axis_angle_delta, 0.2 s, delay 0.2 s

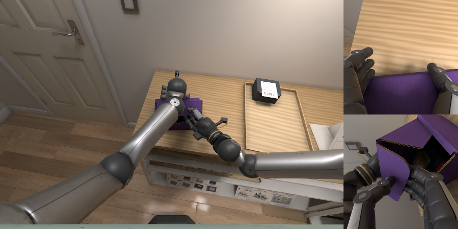R 567 -83 933, 85 48 -23, -14 -21 -97, 12, tips 0 -18 145, 23 9 147, 0 11 147, -23 12 148. L 728 -17 882, 61 2 -79, -11 -99 -11, 100, tips 0 60 145, 23 -57 147, 0 -57 147, -23 -58 147. Base. Head 0 53. Camera 127 -2 1508, 60 0 -80, 0 -100 0

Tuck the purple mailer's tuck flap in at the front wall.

right position: 0.3 0.6 -1.5; rotation: 0.22 0.95 -0.22 19.1; gripper: 4.7; thumb: 0.0 -1.8 -0.2; index: 0.0 2.1 -0.1; middle: 0.0 2.0 -0.2; ring: 0.0 1.6 -0.2
left position: -0.2 -0.1 -0.2; rotation: 0.68 -0.42 -0.60 0.9; gripper: 10.3; thumb: 0.0 0.3 0.0; index: 0.0 0.0 0.0; middle: 0.0 0.0 0.0; ring: 0.0 0.0 0.0
base: 0.0 0.0 0.0
head: 0.2 0.0
